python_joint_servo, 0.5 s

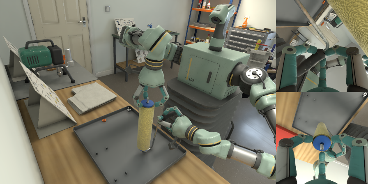R joints 110 7 -86 82 -117 126 33, 483 20 289, 2 -5 -100, -100 1 -2, 55, tips 0 -35 139, 32 17 137, -30 18 136. L joints 55 54 -75 124 -49 27 -5, 374 14 170, 0 -99 -12, 97 -3 25, 23, tips 0 17 129, 21 -10 131, -16 -6 131. Torso joints 324. Base. Camera 874 413 654, -57 -65 -50, -78 63 6
right.servo_j([1.922, 0.119, -1.506, 1.425, -2.048, 2.198, 0.569])
right.gripper.move(0.055)
right.move_thumb(0.000, -0.035, 0.139)
right.move_index(0.032, 0.017, 0.137)
right.move_middle(-0.030, 0.018, 0.136)
left.servo_j([0.956, 0.937, -1.313, 2.170, -0.857, 0.463, -0.094])
left.gripper.move(0.023)
left.move_thumb(0.000, 0.017, 0.129)
left.move_index(0.021, -0.010, 0.131)
left.move_middle(-0.016, -0.006, 0.131)
torso.move(0.324)
base.move(0.000, 0.000, 0.000)

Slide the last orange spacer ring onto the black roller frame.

right.servo_j([1.952, 0.115, -1.509, 1.398, -2.034, 2.215, 0.538])
right.move_thumb(0.000, -0.036, 0.137)
right.move_index(0.031, 0.018, 0.137)
right.move_middle(-0.031, 0.018, 0.137)
left.servo_j([0.956, 0.937, -1.313, 2.169, -0.856, 0.464, -0.092])
left.gripper.move(0.008)
left.move_thumb(0.001, 0.015, 0.128)
left.move_index(-0.003, -0.004, 0.116)
left.move_middle(0.003, -0.005, 0.118)
